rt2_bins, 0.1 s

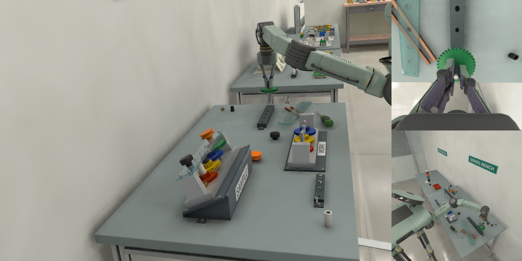R 618 -452 133, 0 0 -100, 96 -28 0, 8. Base. Camera 855 1407 568, 6 -95 -32, -99 -3 -11

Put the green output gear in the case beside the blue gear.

0 127 135 141 128 128 128 255 128 128 128
